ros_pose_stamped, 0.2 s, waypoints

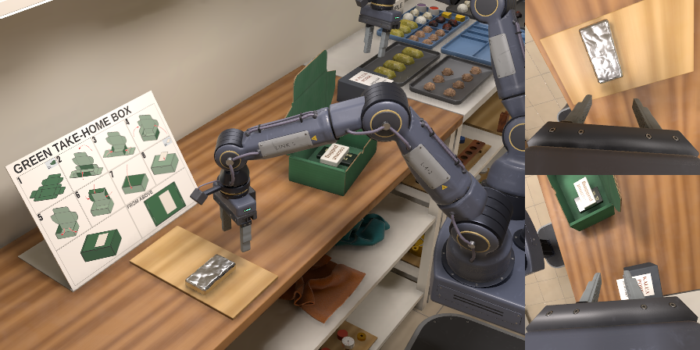R 537 -317 218, 0 20 -98, 96 -26 -5, 41. L 526 437 75, 0 -1 -100, 88 -47 0, 74. Base. Camera -158 1454 1065, 43 -71 -56, -86 -51 -1
right_pose: {position: {x: 0.5365, y: -0.3175, z: 0.2177}, orientation: {x: -0.790, y: -0.604, z: -0.062, w: 0.082}}
right_gripper: {position: 0.0405}
left_pose: {position: {x: 0.5259, y: 0.4372, z: 0.0751}, orientation: {x: 0.858, y: 0.514, z: -0.003, w: 0.003}}
left_gripper: {position: 0.0740}
base: {forward: 0.0000, left: 0.0000, turn_left: 0.000}

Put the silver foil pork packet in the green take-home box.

right_pose: {position: {x: 0.5367, y: -0.3174, z: 0.2176}, orientation: {x: -0.790, y: -0.604, z: -0.061, w: 0.082}}
left_pose: {position: {x: 0.5350, y: 0.4899, z: 0.0662}, orientation: {x: 0.786, y: 0.618, z: 0.001, w: -0.001}}
base: {forward: 0.0000, left: -0.0001, turn_left: 0.000}
